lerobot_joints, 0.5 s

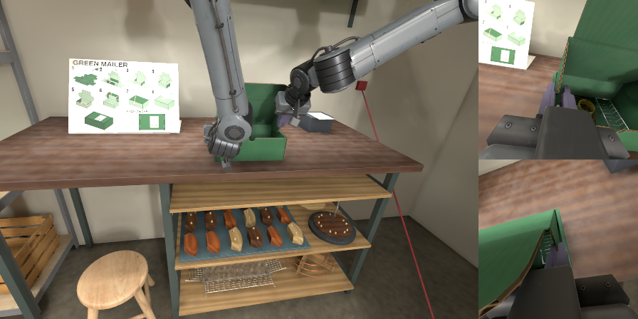R joints -5 19 -80 83 57 -37 37, 259 -62 128, 66 0 -75, -5 -100 -5, 2. L joints -21 -5 -18 44 30 56 16, 265 147 105, 99 0 -13, 0 -100 -1, 16. Torso joints 768. Base. Camera -452 206 336, 89 -17 -43, -16 -99 6
{"right_j1.pos": -5.3, "right_j2.pos": 18.6, "right_j3.pos": -79.6, "right_j4.pos": 82.7, "right_j5.pos": 57.5, "right_j6.pos": -37.1, "right_j7.pos": 37.0, "right_grip.pos": 2, "left_j1.pos": -20.9, "left_j2.pos": -5.3, "left_j3.pos": -18.3, "left_j4.pos": 43.9, "left_j5.pos": 30.4, "left_j6.pos": 56.0, "left_j7.pos": 15.9, "left_grip.pos": 17, "t1.pos": 767.8, "forward.pos": 0.0, "left.pos": 0.0, "turn_left.pos": 0.0}

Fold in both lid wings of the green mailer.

{"right_j1.pos": -5.3, "right_j2.pos": 18.6, "right_j3.pos": -79.6, "right_j4.pos": 82.7, "right_j5.pos": 57.5, "right_j6.pos": -37.1, "right_j7.pos": 37.0, "right_grip.pos": 23, "left_j1.pos": -21.0, "left_j2.pos": -5.2, "left_j3.pos": -18.3, "left_j4.pos": 44.1, "left_j5.pos": 30.4, "left_j6.pos": 55.8, "left_j7.pos": 15.9, "left_grip.pos": 0, "t1.pos": 767.8, "forward.pos": 0.0, "left.pos": 0.1, "turn_left.pos": 0.0}
